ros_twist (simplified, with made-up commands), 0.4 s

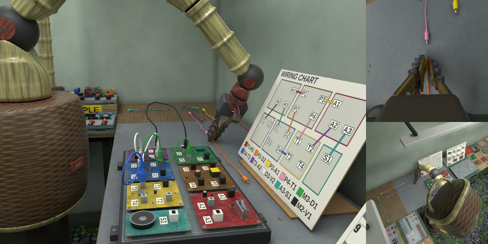R 543 361 825, -45 34 -83, 86 41 -30, 11. Base. Camera 711 -701 1160, -25 93 -26, 96 26 1

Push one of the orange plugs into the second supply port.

twist: {linear: {x: 0.000, y: -0.003, z: 0.118}, angular: {x: 0.00, y: 0.00, z: 0.00}}
gripper: {position: 0.007}
cmd_vel: {linear: {x: 0.000, y: 0.000}, angular: {z: 0.000}}
